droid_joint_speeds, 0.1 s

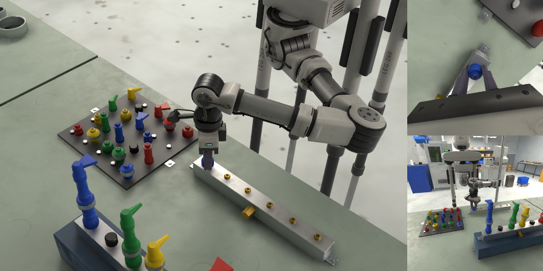R joints -70 88 78 131 84 100 163, 596 30 52, 0 0 -100, -70 -71 0, 31. Torso joints 593. Base. Camera 1261 646 966, -54 -51 -67, -69 73 0

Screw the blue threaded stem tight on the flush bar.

[0.02, 0.00, 0.02, -0.02, -0.01, 0.01, 0.02, 0.58, 0.003, 0.000, 0.000, 0.00]
